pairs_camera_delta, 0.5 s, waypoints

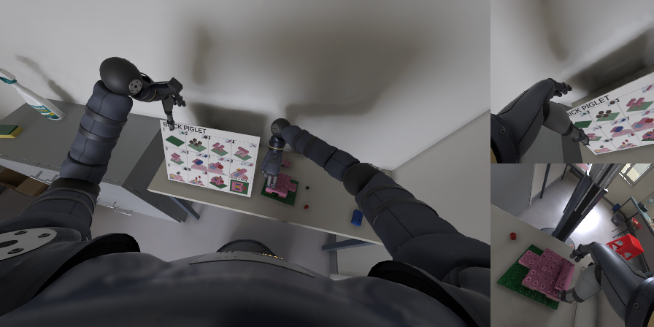R 126 60 722, 8 53 84, -34 81 -48, 73, tips 15 2 124, 24 90 125, 6 90 125, -10 42 63, -22 39 57. L -237 -170 568, 0 52 85, -9 85 -52, 96, tips 15 12 123, 21 -106 124, 4 -106 125, -13 -107 122, -28 -104 102. Base. Camera 1507, 0 -52 -85

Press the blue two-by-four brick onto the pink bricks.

R: position x=+83 y=+19 z=-35 rotation rx=+0.3 ry=+0.5 rz=+2.3 grip=+3 thumb thumb_x=+0 thumb_y=-1 thumb_z=+0 index index_x=+0 index_y=+2 index_z=+0 middle middle_x=+0 middle_y=+2 middle_z=+0 ring ring_x=+0 ring_y=-1 ring_z=+3 little little_x=+1 little_y=+0 little_z=+3 | L: position x=+0 y=+0 z=+0 | base forward=+0 left=+0 turn_left=+0.0
